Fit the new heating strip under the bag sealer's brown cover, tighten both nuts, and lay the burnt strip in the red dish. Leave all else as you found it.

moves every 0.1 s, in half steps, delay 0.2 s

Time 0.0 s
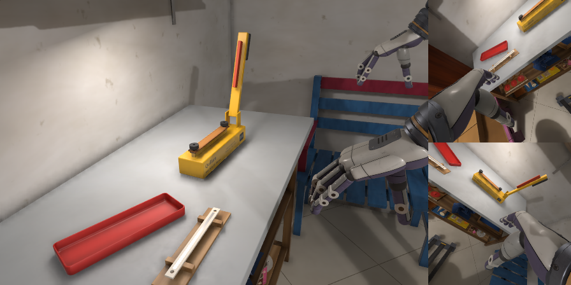C525 R610561463500600500410500543096t515488623i521606624m504606625r487607622l472604602e686541510 L548579350500600500590500457096t515512623i521394624m504394625r487393622l472396602e600574275

hold
R500504513 L497498511500504500500
R500508532 L493496530500508500500
R497516562 L487492557500516500500
R497524587 L482490581500524500500
R497528600 L479488597500528500500
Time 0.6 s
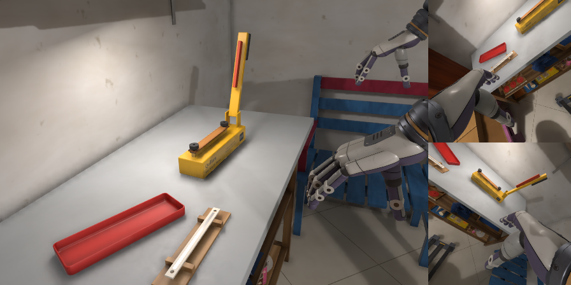C525 R610562468500600500410500543096t515488623i521606624m504606625r487607622l472604602e689543512 L547578355500600500588500452096t515512623i521394624m504394625r487393622l472396602e596575280

R498528597 L479486604500530500500
R497522581 L478486606500530500500
R499518561 L477486604501532502500
R499510536 L477486604501532502500
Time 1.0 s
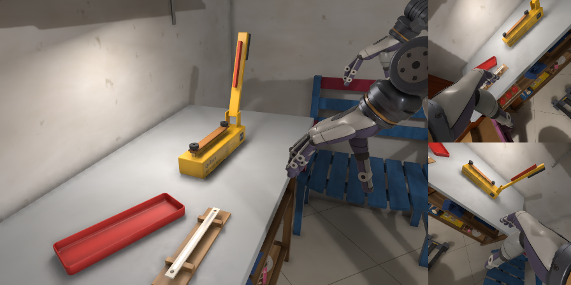C525 R609567487500600500410501543096t515488623i521606624m504606625r487607622l472604602e700548514 L543575375501600500576499436096t515512623i521394624m504394625r487393622l472396602e587576298

L477486604501532502500
R499500503 L477486604500530500500
L477486604502530499500
L480488599502528499500
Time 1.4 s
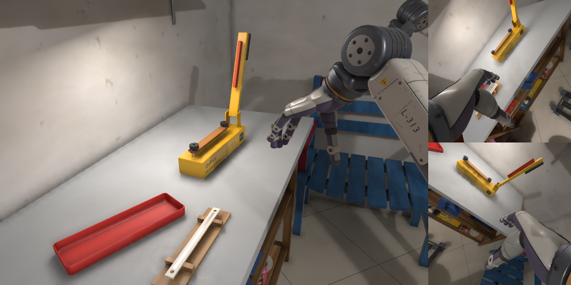C525 R609569491500600500410500543096t515488623i521606624m504606625r487607622l472604602e702549514 L538573395500600499561499421096t515512623i521394624m504394625r487393622l472396602e581573316

L480488588501526502500
L484490573501522502500
L488492554501516502500
L493496532
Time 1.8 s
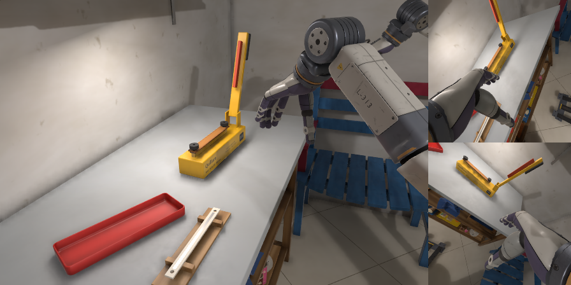C525 R609569492500600500410500543096t515488623i521606624m504606625r487607622l472604602e702548514 L534570413500600499545499411096t515512623i521394624m504394625r487393622l472396602e579567333

L498498513500504500500
L499500503
hold
hold
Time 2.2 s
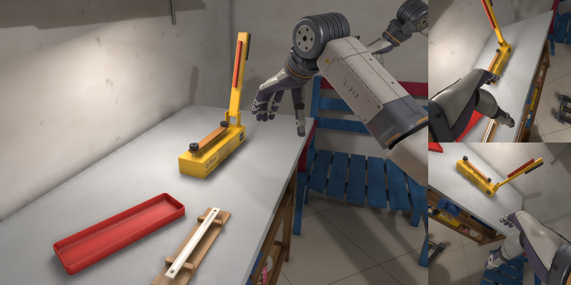C525 R609569491500600500410500543096t515488623i521606624m504606625r487607622l472604602e702548514 L533570417500600499541499409096t515512623i521394624m504394625r487393622l472396602e579565338

B501500500
B508500499
B519500496
B533501493
L493506504500500500500 B545502491
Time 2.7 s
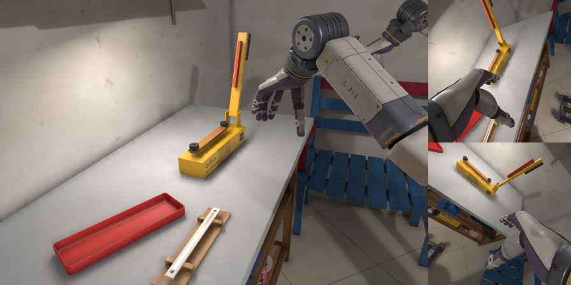C525 R608568492500600500410500543096t515488623i521606624m504606625r487607622l472604602e700548516 L532569418500600500541500409096t515512623i521394624m504394625r487393622l472396602e576565339

B554502490
B560502489
B563502488
B564503488
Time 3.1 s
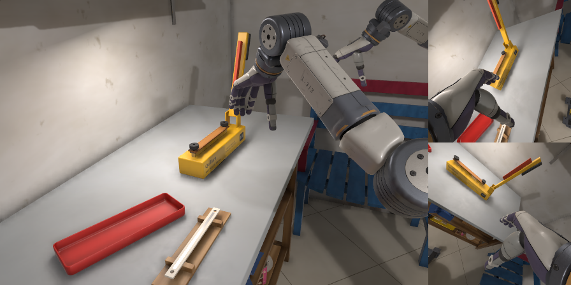C525 R592569503500600500411500546096t515488623i521606624m504606625r487607622l472604602e684548525 L515570431500600500539500408096t515512623i521394624m504394625r487393622l472396602e555565352

B561504489
B556504490
B548504491
B537503492
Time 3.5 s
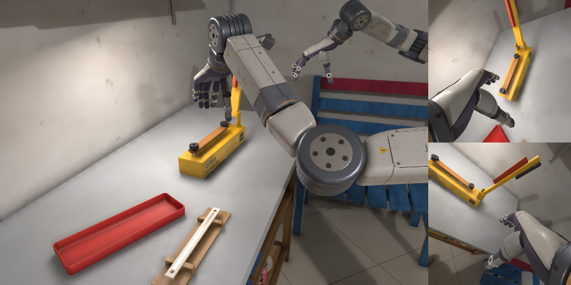C525 R572569517500600500413500549096t515488623i521606624m504606625r487607622l472604602e665548535 L492570448500600500535500407096t515512623i521394624m504394625r487393622l472396602e530565367

B525502495
B512502497
hold
hold
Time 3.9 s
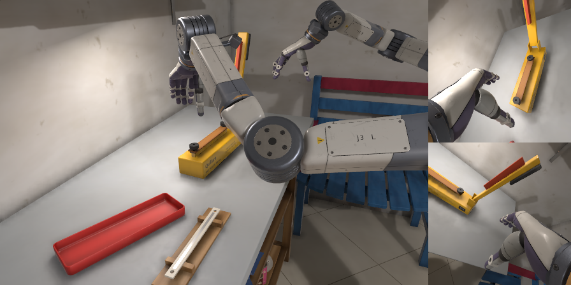C525 R561569525500600500414501550096t515488623i521606624m504606625r487607622l472604602e656548540 L479570458500600500534499406096t515512623i521394624m504394625r487393622l472396602e519565374

hold
hold
hold
hold
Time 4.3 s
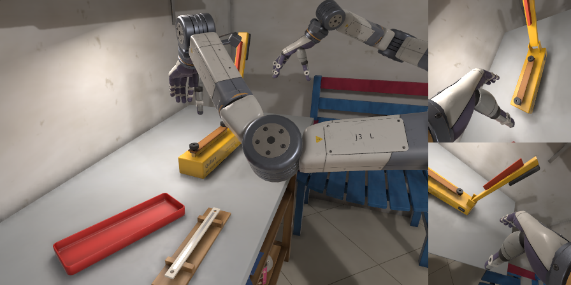C525 R562568525500600500414500550096t515488623i521606624m504606625r487607622l472604602e657548540 L481570457500600500533500406096t515512623i521394624m504394625r487393622l472396602e519565374

hold
hold
hold
hold
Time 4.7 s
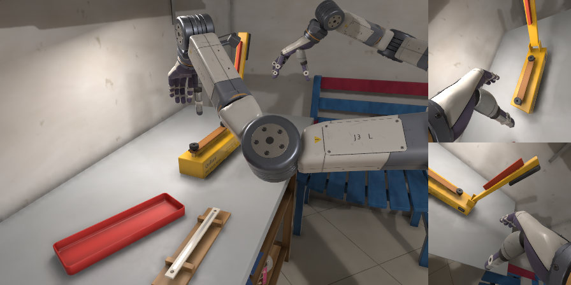C525 R562569525500600500414500550096t515488623i521606624m504606625r487607622l472604602e657548540 L480570457500600500534500406096t515512623i521394624m504394625r487393622l472396602e519565374

hold
Lm500503500
Li498500500m500520498r500513502l500503502
Li496500500m500547483r501546492l502524507
Li495500500m502556459r502562468l506556494
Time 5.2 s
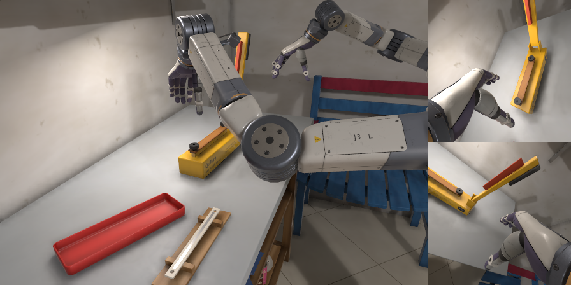C525 R562569525500600500414500550096t515488623i521606624m504606625r487607622l472604602e657548540 L480570458500600500534500406096t515512623i521394624m504395625r487393622l472396602e519565374

Li496500500m502541454r502552450l507562465
Lm502517466r501522455l505540454
Lr501505476l502511463
Lm500501495l500500487
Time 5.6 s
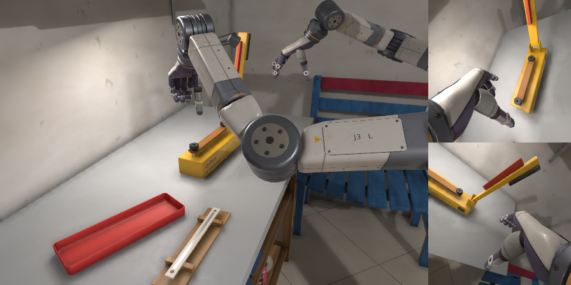C525 R562569525500600500414500550096t515488623i521606624m504606625r487607622l472604602e657548540 L480570458500600500534500406072t515512623i516395624m506455583r489459584l478459586e519565374

Lt500498501i500504501r501500495l500499494
L500512500t500488501i500517501
L498528501
L496552502t500487501i500513500
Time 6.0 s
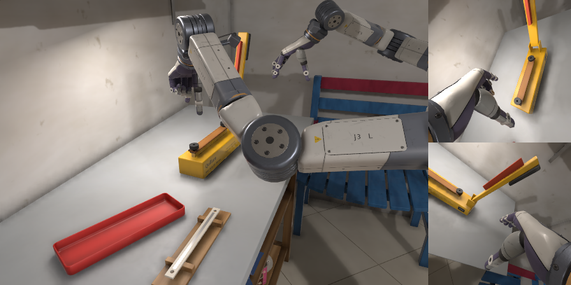C525 R562569525500600500414500550096t515488623i521606624m504606625r487607622l472604602e657548540 L480570458500600500533500406069t515511623i515397625m506457574r490460568l478461561e519565374

L495570504i500513500
L495580504t500495498i500512500
L495576504t500491499i500506500
L497560503t500489500i500504500
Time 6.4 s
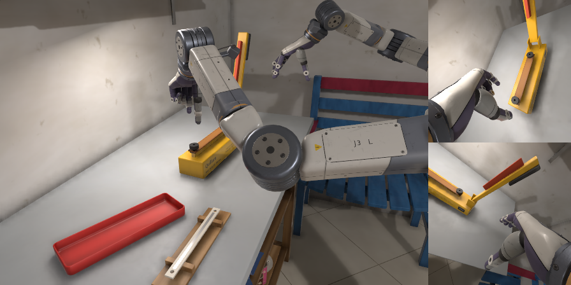C525 R562569525500600500414500550096t515488623i521606624m504606625r487607622l472604602e657548540 L479581458500600500533500406045t515497625i515417625m506457574r490460566l478461560e520573372

L499546503t500497500
L498526501t500485499i501518497m500500498r500500499l501500499
Lt500497500i500501500m501500500r499500500l501500500
L499502498t500496500
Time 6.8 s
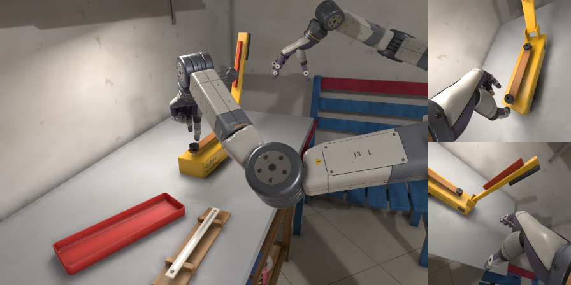C525 R562569525500600500414500550096t515488623i521606624m504606625r487607622l472604602e657548540 L479592459500600500533500406033t515489624i516424625m506457574r490460566l478461560e521578371

Lt500501500m500500501r500500501l500500501
L500500500
hold
hold
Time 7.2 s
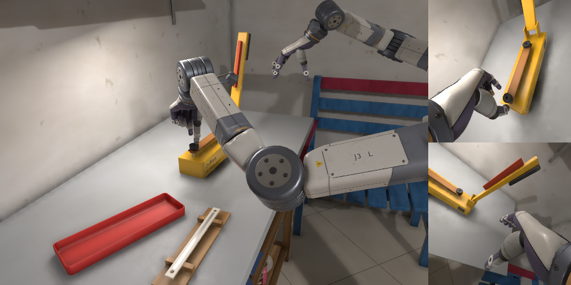C525 R562569525500600500414500550096t515488623i521606624m504606625r487607622l472604602e657548540 L479593459500600500534500406027t515483624i515424625m506457574r490460566l479461560e521578370

hold
L500514500
L500528500
L500536500
L500530500
L500518500
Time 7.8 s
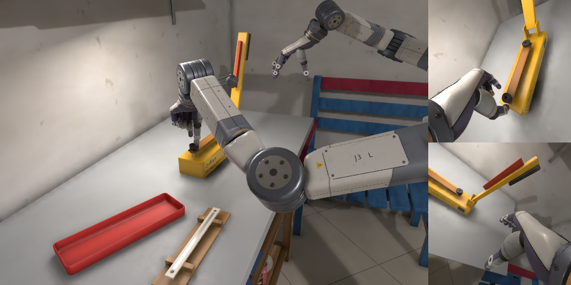C525 R562569525500600500414500550096t515488623i521606624m504606625r487607622l472604602e657548540 L479596459500600500533500406027t515483624i515424625m506457574r490460566l479461560e522580370

hold
hold
hold
hold
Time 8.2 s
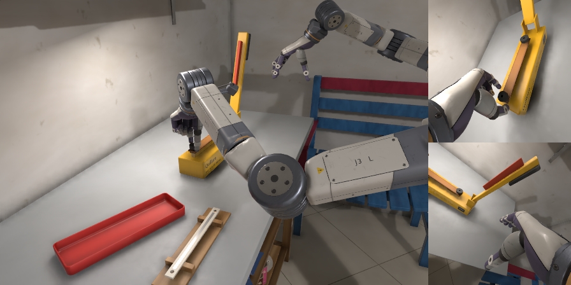C525 R562569525500600500414500550096t515488623i521606624m504606625r487607622l472604602e657548540 L479599459500600500533500406027t515483624i515424625m506457574r490460566l479461560e522581370

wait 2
L526502494
L542504487
L524504479
L485502476
L466500475
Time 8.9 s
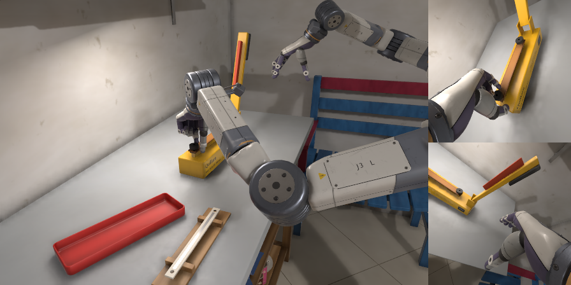C525 R562569525500600500414500550096t515488623i521606624m504606625r487607622l472604602e657548540 L484600456500600500533500406027t515483624i515424625m506457574r490460566l479461560e523584366

L463500474i499502500
L474500465i498506500
L489500459i499509500
L512500462i500510499
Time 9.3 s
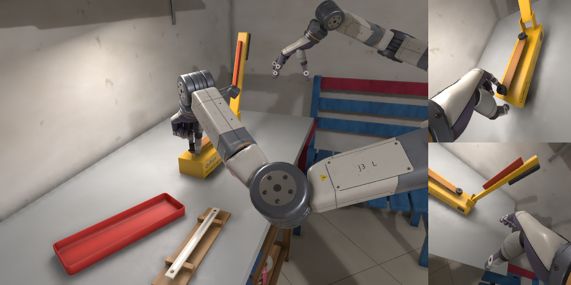C525 R562569525500600500414500550096t515488623i521606624m504606625r487607622l472604602e657548540 L478599452500600500533500406031t515483624i515417626m506457574r490460566l479461560e522583364

L533500475i501510499
L554500490i501508499
L561500507
L529500538i501499500
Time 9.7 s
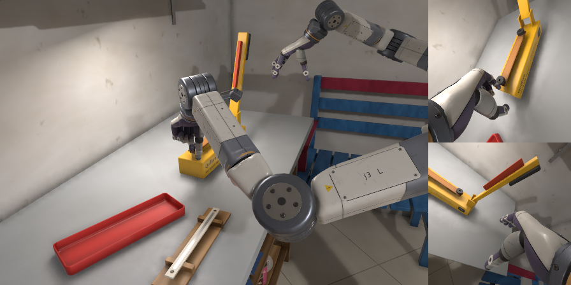C525 R562569525500600500414500550096t515488623i521606624m504606625r487607622l472604602e657548540 L483599447500600500534500406026t515483624i515427625m506457574r490460566l479461560e523586357

L484500561i500496501
L462500549
L461502515
L461502486i499495500
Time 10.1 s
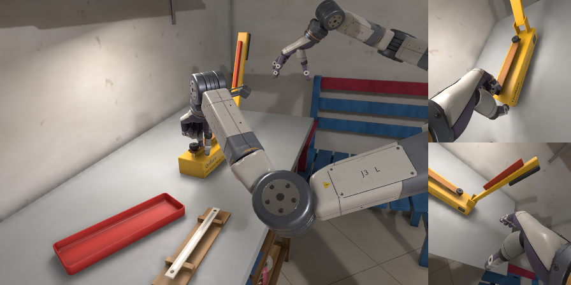C525 R562569525500600500414500550096t515488623i521606624m504606625r487607622l472604602e657548540 L484599455500600500533500406025t515483624i516428625m506457574r490460566l479461560e523584365

L462502473
L474502463e495494474
L490502461i499507500
L512500462i500509500
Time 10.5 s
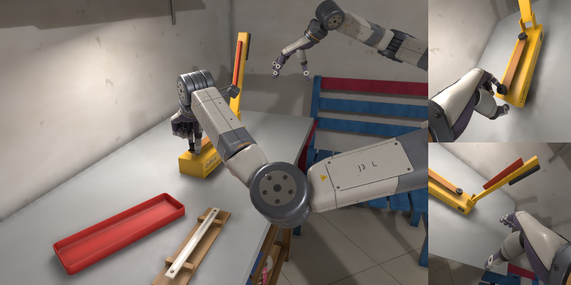C525 R562569525500600500414500550096t515488623i521606624m504606625r487607622l472604602e657548540 L478599452500600500533500406031t515483624i515416625m506457574r490460566l479461560e522583364

L531500472i501510500
L555500486i502510499
L565500505
L532500539i501501500
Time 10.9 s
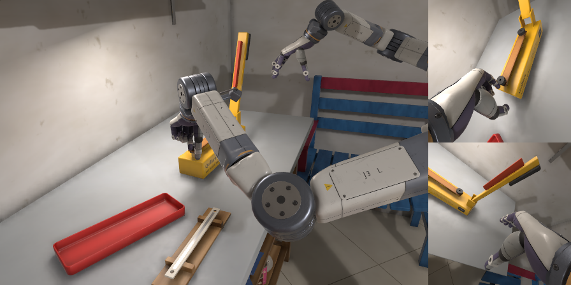C525 R561568525500600500414500550096t515488623i521606624m504606625r487607622l472604602e657549540 L482599446500600500534500406026t515483624i514426625m506457574r490460566l479461560e523585357

L487500562i500497500
L461500547i500497501
L460502513i500497500
L463500483i499496501
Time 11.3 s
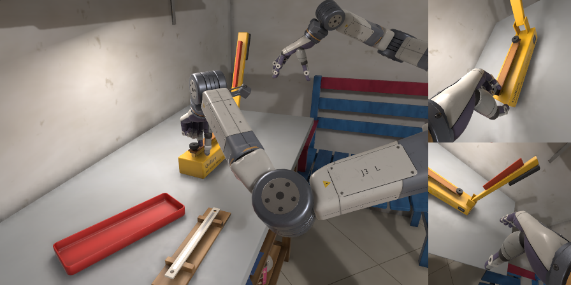C525 R562569525500600500414500550096t515488623i521606624m504606625r487607622l472604602e657548540 L484599455500600500533500406025t515483624i516427625m506457574r490460566l479461560e523584365

L464500472
L474502463i498503500
L490502461i499507499
L512502462i500509499
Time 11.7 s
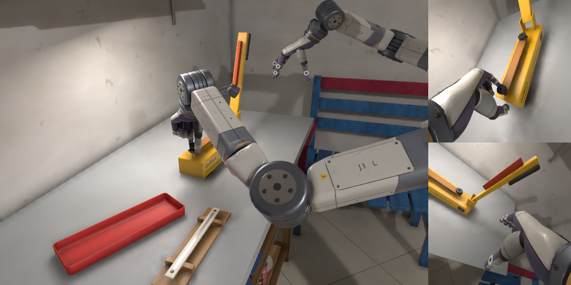C525 R562569525500600500414500550096t515488623i521606624m504606625r487607622l472604602e657549540 L478599452500600500533500406031t515483624i515417626m506457574r490460566l479461560e522583364

L533500471i501510499
L555500486
L565500505i502506500
L533500536i501501500
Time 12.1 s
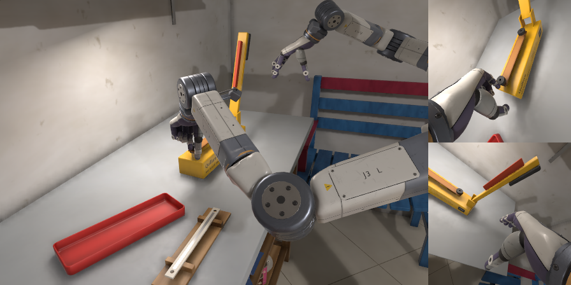C525 R561568525500600500414500550096t515488623i521606624m504606625r487607622l472604602e657549540 L483599447500600500534500406026t515483624i514426625m506457574r490460566l479461560e523585357

L488500559i500498501
L461500547
L460502513i500496500
L461500484i499496500
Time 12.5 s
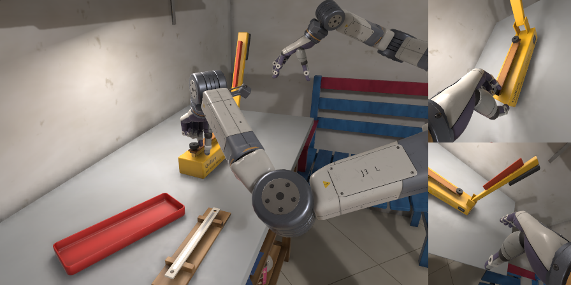C525 R562569525500600500414500550096t515488623i521606624m504606625r487607622l472604602e657549540 L484599455500600500533500406025t515483624i516427625m506457574r490460566l479461560e523584365

L464500472i499498500
L474500463
L491500458i499507500
L512500462i500509499
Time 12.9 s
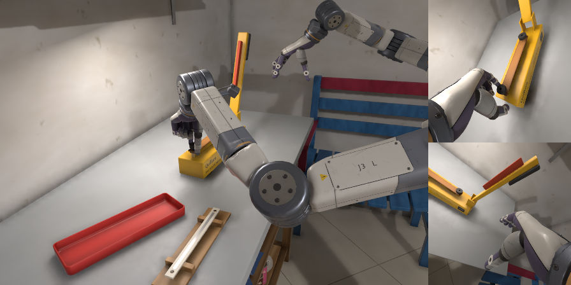C525 R562569525500600500414500550096t515488623i521606624m504606625r487607622l472604602e657549540 L478599452500600500533500406031t515483624i515417626m506457574r490460566l479461560e522583364

L533500471i500510499
L555500486i502510499
L565500505
L533500538i501502500
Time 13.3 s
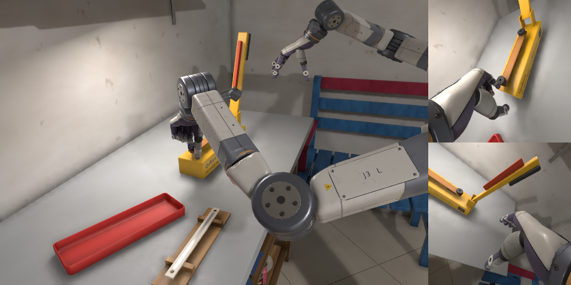C525 R561568525500600500414500550096t515488623i521606624m504606625r487607622l472604602e657549540 L482599446500600500534500406026t515483624i514426625m506457574r490460566l479461560e523585358

L486500560i500498501
L461500547i500496501
L460502513
L463500483i499495500
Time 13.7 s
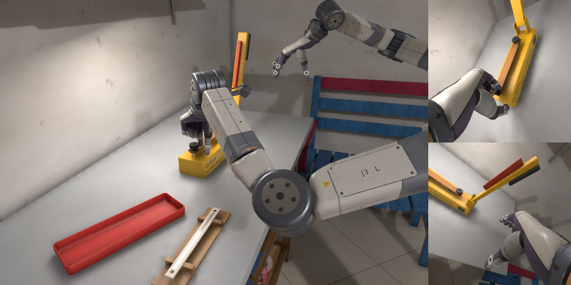C525 R562569525500600500414500550096t515488623i521606624m504606625r487607622l472604602e657549540 L484599455500600500533500406025t515483624i516428625m506457574r490460566l479461560e523584365

L464500472i498498500
L474502463e496494471
L486502462i499507500
L488500477i500509500
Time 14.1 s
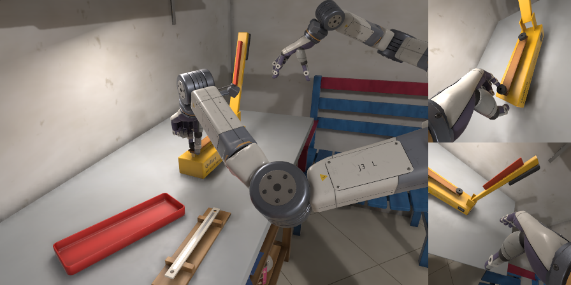C525 R562569525500600500414500550096t515488623i521606624m504606625r487607622l472604602e657548540 L478599452500600500533500406031t515483624i514417626m506457574r490460566l479461560e522583364

L486500502i501509499
L488498529
L500500546500500500500i501500500
L515500546
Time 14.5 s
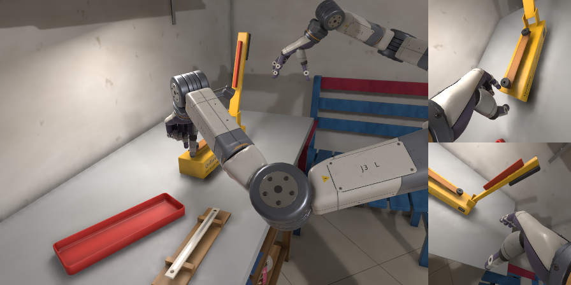C525 R562568525500600500414500550096t515488623i521606624m504606625r487607622l472604602e657548540 L475599451500600500534500406026t515483624i515426625m506457574r490460566l479461560e522581364

L523498534
L518500516i500499500
hold
hold
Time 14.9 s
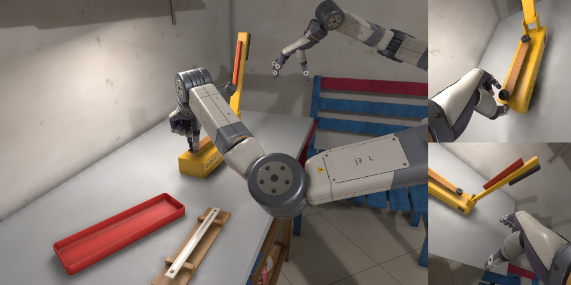C525 R562569525500600500414500550096t515488623i521606624m504606625r487607622l472604602e657548540 L479599458500600500533500406027t515483624i515424625m506457574r490460566l479461560e522581369

L500500500
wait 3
L524500494
L540500487
L524500479
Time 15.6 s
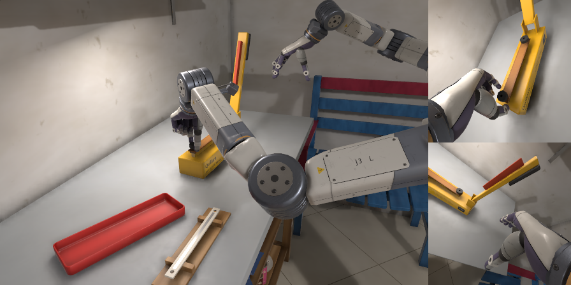C525 R562569525500600500414500550096t515488623i521606624m504606625r487607622l472604602e657548540 L479599458500600500533500406027t515483624i515424625m506457574r490460566l479461560e522582369

L485500476
L466500477
L463500474
L474502465
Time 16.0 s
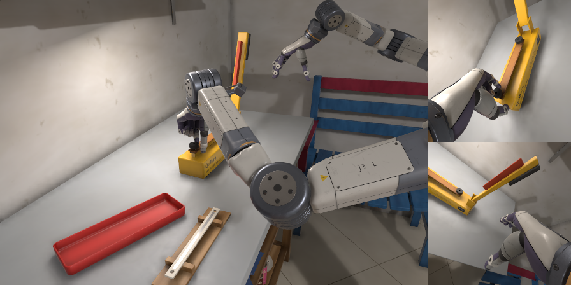C525 R562568525500600500414500550096t515488623i521606624m504606625r487607622l472604602e657548540 L482599455500600500533500406029t515483624i516421626m506457574r490460566l479461560e522583365

L489500459i499508500
L512500462i500511500
L533500475i501511499
L554500490i501509499
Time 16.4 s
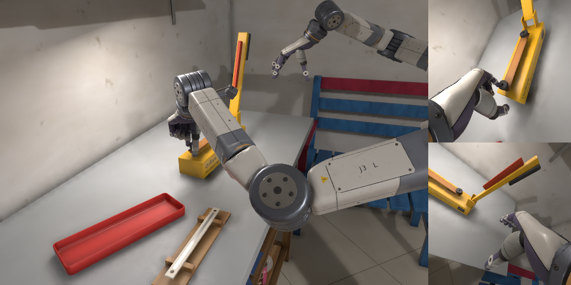C525 R561569525500600500414500550096t515488623i521606624m504606625r487607622l472604602e657548540 L478599449500600500534500406030t515483624i514418625m506457574r490460566l479461560e522583360

L561500507
L529500538i500499500
L486500560i500496501
L461500547
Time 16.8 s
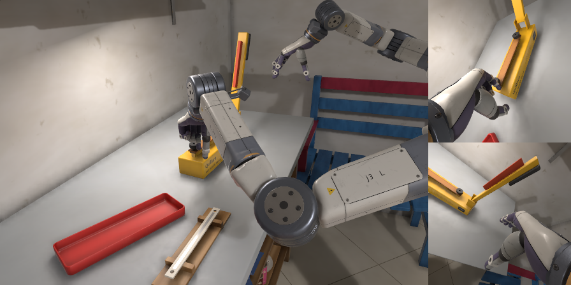C525 R562569525500600500414500550096t515488623i521606624m504606625r487607622l472604602e657548540 L487599448500600500534500406025t515483624i515428625m506457574r490460566l479461560e523586358

L461500515
L461500486i499496500
L462500477
L466502493
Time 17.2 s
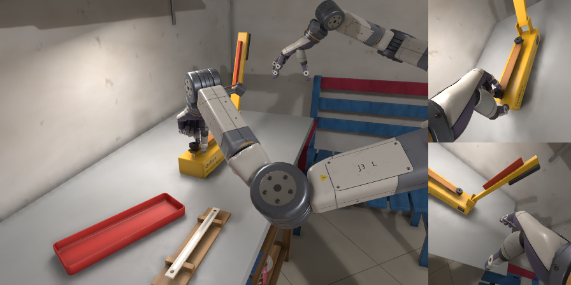C525 R562569525500600500414500550096t515488623i521606624m504606625r487607622l472604602e657548540 L482599456500600500533500405028t515483624i516422626m506457574r490460566l479461560e522583365

L478502514i499506499
L499500529i500506500
L514498529i500502500
L516498517
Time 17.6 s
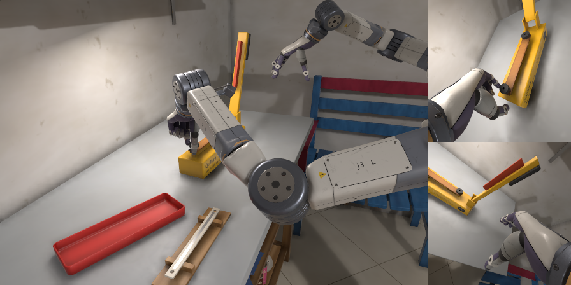C525 R562569525500600500414500550096t515488623i521606624m504606625r487607622l472604602e657548540 L477599455500600500533500406027t515483624i515423625m506457574r490460566l479461560e522581368

Li500499500
hold
hold
hold
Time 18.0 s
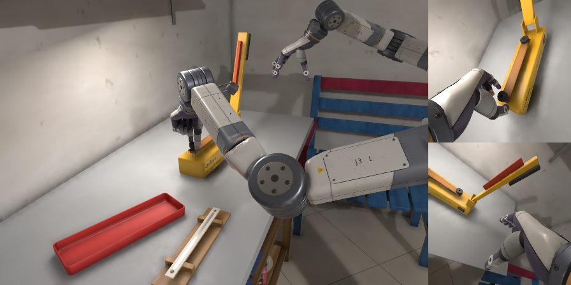C525 R562569525500600500414500550096t515488623i521606624m504606625r487607622l472604602e657548540 L479599459500600500533500406027t515483624i515424625m506457574r490460566l479461560e522581370

hold
L500500500
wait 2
L524500494
L542500487
L522500480
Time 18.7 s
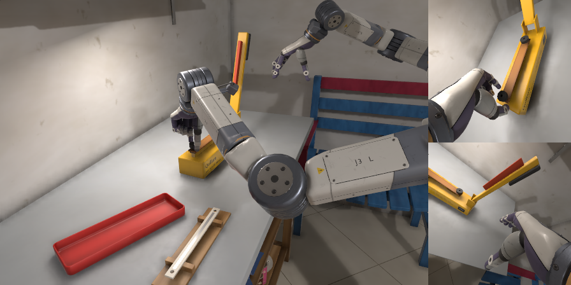C525 R562569525500600500414500550096t515488623i521606624m504606625r487607622l472604602e657548540 L480599458500600500533500406027t515483624i515424625m506457574r490460566l479461560e522582369

L486500478
L464500476
L463502479i500502500
L469502494i500506500
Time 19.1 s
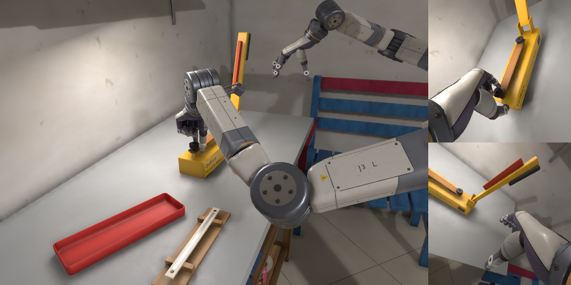C525 R562569525500600500414500550096t515488623i521606624m504606625r487607622l472604602e657548540 L481598455500600500533500406030t515483624i516419626m506457574r490460566l479461560e522583365

L480500515i500508500
L500500530i500507499
L515500531500506500500i500502500
L515500520500534500500i500499500
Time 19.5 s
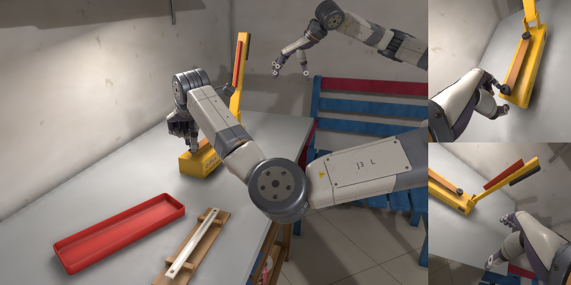C525 R562568525500600500414500550096t515488623i521606624m504606625r487607622l472604602e657548540 L477599456500600500533500406026t515483624i515425625m506457574r490460566l479461560e522581368

L507500506500564500500
L500500500500582500500
L500500500500588500500
L501498502502582499500
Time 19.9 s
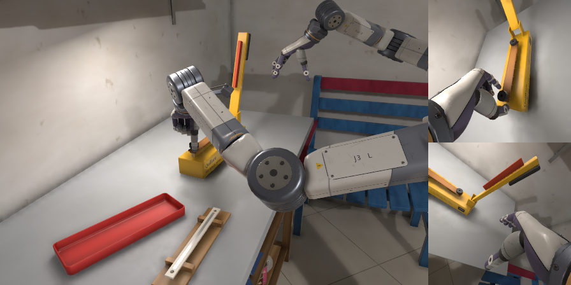C525 R562568525500600500414500550096t515488623i521606624m504606625r487607622l472604602e657548540 L479599458500600500499500400027t515483624i515424625m506457574r490460566l479461560e522578374

L501498502503576501500
L500500500501558502500
hold
L499500498498510501500
